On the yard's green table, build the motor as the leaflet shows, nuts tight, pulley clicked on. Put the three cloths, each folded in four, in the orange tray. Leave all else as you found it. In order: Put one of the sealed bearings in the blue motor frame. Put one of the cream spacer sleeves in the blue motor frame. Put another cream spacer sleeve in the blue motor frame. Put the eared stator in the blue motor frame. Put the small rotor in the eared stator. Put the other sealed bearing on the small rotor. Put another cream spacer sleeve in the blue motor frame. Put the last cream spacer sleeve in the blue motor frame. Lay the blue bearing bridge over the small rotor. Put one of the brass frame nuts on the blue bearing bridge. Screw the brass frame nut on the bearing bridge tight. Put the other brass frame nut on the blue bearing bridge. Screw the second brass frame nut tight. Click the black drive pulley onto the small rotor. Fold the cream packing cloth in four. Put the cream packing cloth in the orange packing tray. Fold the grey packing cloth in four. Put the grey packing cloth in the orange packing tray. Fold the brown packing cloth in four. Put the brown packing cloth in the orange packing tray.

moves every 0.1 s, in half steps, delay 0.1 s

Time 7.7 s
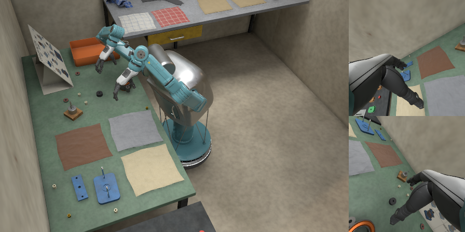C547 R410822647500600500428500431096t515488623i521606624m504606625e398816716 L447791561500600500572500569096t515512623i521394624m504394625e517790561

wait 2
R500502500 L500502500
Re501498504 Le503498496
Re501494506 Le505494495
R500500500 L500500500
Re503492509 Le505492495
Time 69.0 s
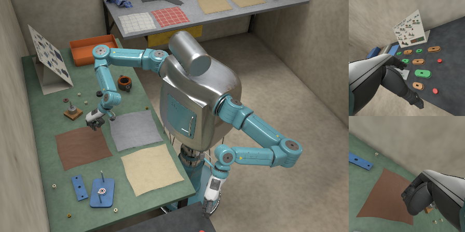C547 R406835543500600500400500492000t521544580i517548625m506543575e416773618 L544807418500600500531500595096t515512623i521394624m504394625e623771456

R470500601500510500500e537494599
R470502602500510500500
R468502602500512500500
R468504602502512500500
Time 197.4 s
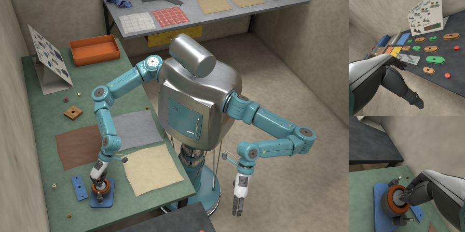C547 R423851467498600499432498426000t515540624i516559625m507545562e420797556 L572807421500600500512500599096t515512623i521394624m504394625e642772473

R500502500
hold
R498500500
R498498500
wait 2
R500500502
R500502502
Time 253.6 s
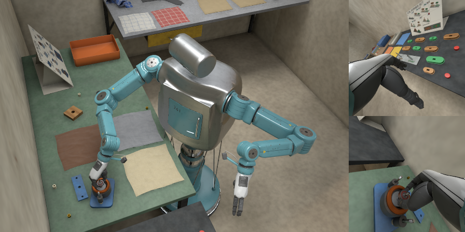C547 R422851466500600500432500426015t516526624i516566625m507545563e423804556 L572807422500600500512500599096t515512623i521394624m504394625e642771473

R500504500
R500506500
R498506500
R498508500
R500508500
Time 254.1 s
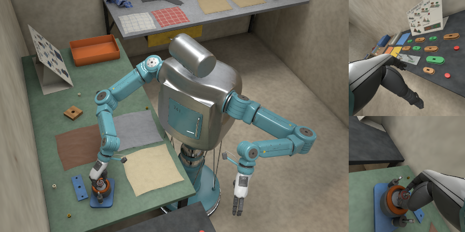C547 R422851466500600500432500426015t516526624i515566625m507545563e423804556 L572806422500600500512500599096t515512623i521394624m504394625e642771473

R500506500
R498504502
hold
R498506502
R498508500
hold
R500508502
R500506502
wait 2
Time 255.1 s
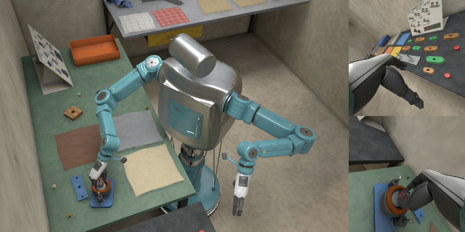C547 R422851466500600500433500426015t516526624i515566625m507545563e423804557 L572807422500600500512500599096t515512623i521394624m504394625e642771473

R500502502
Rt500516495
hold
R502500500
R502502500
R500504500
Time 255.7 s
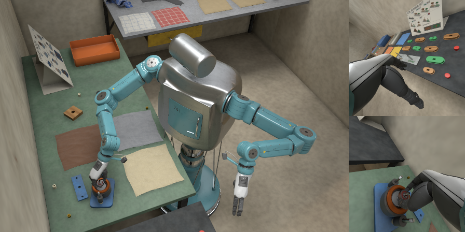C547 R423851466500600500432500426014t515527624i515567625m507545563e423804557 L572807421500600500512500599096t515512623i521394624m504394625e642771473

R498506500
R500508500
hold
R498508500
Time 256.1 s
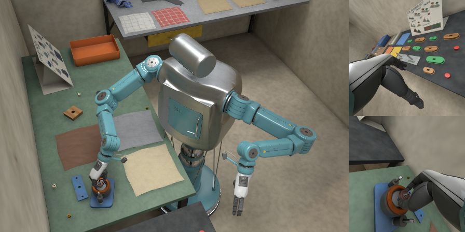C547 R423851466500600500432500426014t515526624i515567625m507545563e423804557 L572806422500600500512500599096t515512623i521394624m504394625e642771473

hold
hold
R498510502
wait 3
R500510502
hold
R498508500
R498506502
R499506504
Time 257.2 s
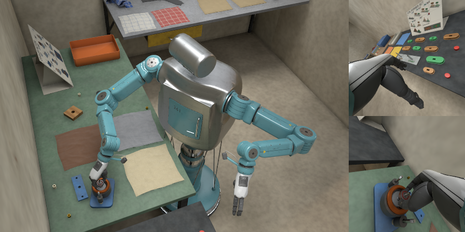C547 R422852466500600500433500426014t515526624i515567625m507545563e423804557 L572807422500600500512500599096t515512623i521394624m504394625e642771473

hold
hold
R500500500500500500500
hold
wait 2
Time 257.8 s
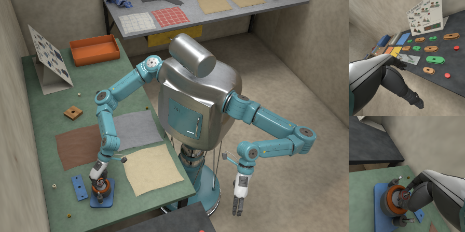C547 R423851466500600500433500426014t515526624i515567625m507545563e423804557 L572807421500600500512500599096t515512623i521394624m504394625e642771473

hold
Rt501509498i501492498
R500504502t500501500i500499500
R500506502t500499500i500501500
R500506502502500500500t500498500i500501500
Rt500498500i500501500
Rt500497500i500502500
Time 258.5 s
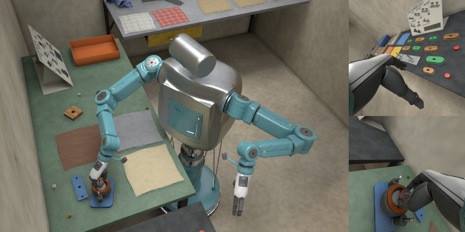C547 R422852467500600500433500426017t515525624i515569625m507545563e423804557 L572807421500600500512500599096t515512623i521394624m504394625e642771473

Rt500493500i500508500m500499504
Rm500500506
Rm500500506
Rt500497501m499500506
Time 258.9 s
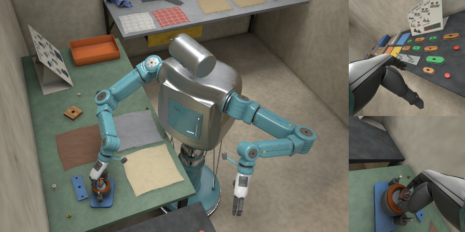C547 R422852467500600501433500426026t515519624i514575625m507544566e423804557 L572807421500600500512500599096t515512623i521394624m504394625e642771473

Rm499499505
Ri501500500m500499504
hold
R500498500m500500501
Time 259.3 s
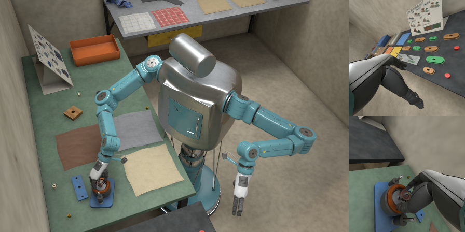C547 R422852467500600500433500426029t515516625i515577625m506543574e423804557 L572807421500600500512500599096t515512623i521394624m504394625e642771473

hold
hold
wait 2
R500490498
R502480498
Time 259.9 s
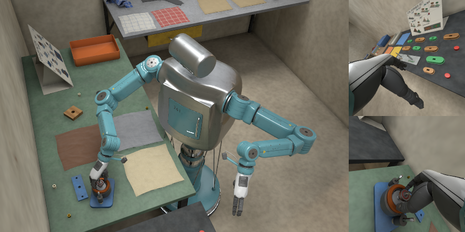C547 R422852467500600501433500426029t515516625i515577625m506543574e423804557 L572807421500600500512500599096t515512623i521394624m504394625e642771473

R503476496
R503478496
R502482498
R500488500
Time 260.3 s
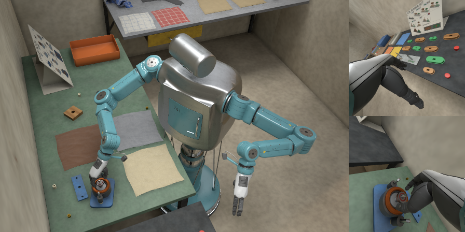C547 R423847466500600500433500426029t515516625i515577625m506543574e423802556 L572807421500600500512500599096t515512623i521394624m504394625e642771473

R500494500
R500498500
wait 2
Rt501506500i500495500
Rt501512500i500489500
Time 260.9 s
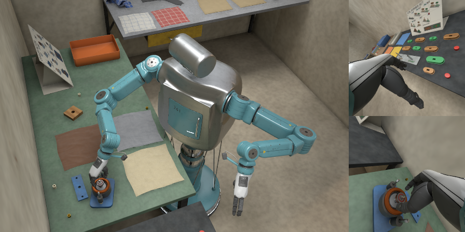C547 R423846466500600500433500426029t515516625i515577625m506543574e422802556 L572807421500600500512500599096t515512623i521394624m504394625e642771473

Rt500513500i499488500
Rt500512500i500488500
Rt500508498i501492498
Rt500501500i500498500
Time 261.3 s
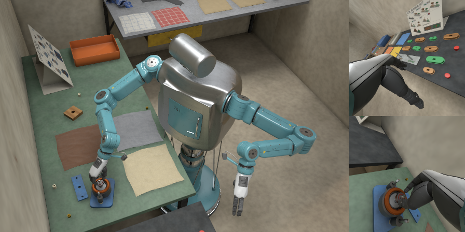C547 R423846466500600500433500426008t515530625i515563626m506543574e422802556 L572807421500600500512500599096t515512623i521394624m504394625e642771473

Rt500504499i500496499
Rt501514496i502487496m500500498
Rt500501500i500499500m500500501
Rt501509497i501492497m500500499
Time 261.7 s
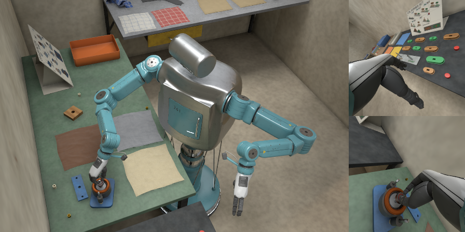C547 R423846466500600500433500426000t516538623i516556624m506543573e422802556 L572807421500600500512500599096t515512623i521394624m504394625e642771473

Rt501506498i501494498m500500497
Rt500506498i501494498
Ri501496499m500500497
Rt500504499i500497499m500500497
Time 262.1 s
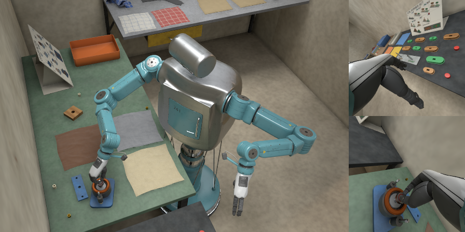C547 R423846466500600500433500426000t516538623i516556624m506544571e422802556 L572807421500600500512500599096t515512623i521394624m504394625e642771473

Rt500502500i500498500m500500497
Rt500501500i500499500m500500499
R500504500t500501500i500499500m500500502
R500506500t500499500i500501500
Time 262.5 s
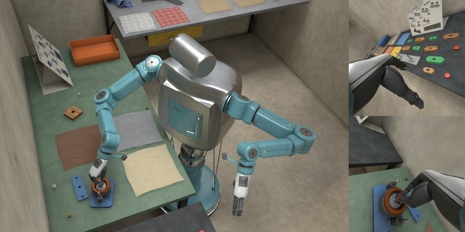C547 R423846466500600500433500426000t516537623i516556624m506544569e422802556 L572807421500600500512500599096t515512623i521394624m504394625e642771473

R500508500i500502500
R500506500t500498500
R500504500
hold
